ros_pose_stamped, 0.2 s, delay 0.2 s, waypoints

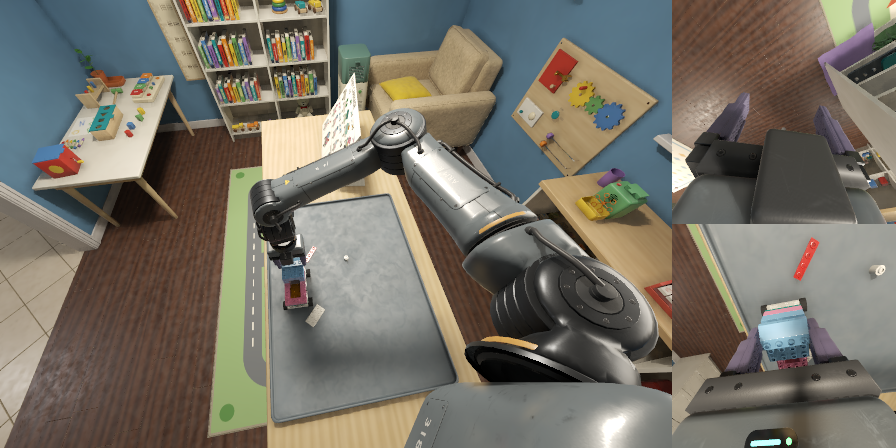R 488 -232 130, 0 0 -100, -73 -69 0, 62. L 207 611 97, 0 0 -100, 0 -100 0, 94. Base. Head -55 58. Camera 200 -57 833, 31 -44 -85, -82 -58 0
right_pose: {position: {x: 0.4880, y: -0.2318, z: 0.1302}, orientation: {x: 0.918, y: -0.396, z: -0.001, w: 0.001}}
right_gripper: {position: 0.0623}
left_pose: {position: {x: 0.2069, y: 0.6108, z: 0.0974}, orientation: {x: 1.000, y: 0.000, z: 0.000, w: 0.000}}
left_gripper: {position: 0.0940}
base: {forward: 0.0000, left: 0.0000, turn_left: 0.000}
head: {pan: -0.958, tilt: 1.007}

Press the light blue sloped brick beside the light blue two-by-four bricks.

right_pose: {position: {x: 0.4872, y: -0.2314, z: 0.1213}, orientation: {x: 0.918, y: -0.397, z: -0.001, w: 0.001}}
right_gripper: {position: 0.0530}
left_pose: {position: {x: 0.2066, y: 0.6108, z: 0.0976}, orientation: {x: 1.000, y: 0.000, z: 0.000, w: 0.000}}
base: {forward: -0.0002, left: -0.0001, turn_left: 0.000}
head: {pan: -0.952, tilt: 1.007}
